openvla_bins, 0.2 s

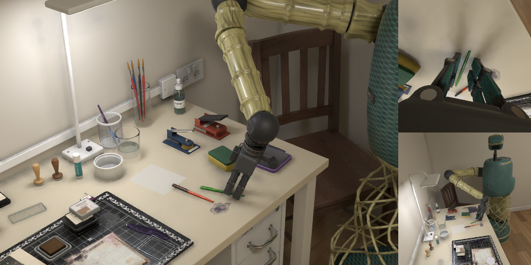R 104 161 1779, -30 76 58, -32 49 -81, 26. Camera 1073, -3 -86 -51

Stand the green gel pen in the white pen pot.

128 128 128 128 128 128 0
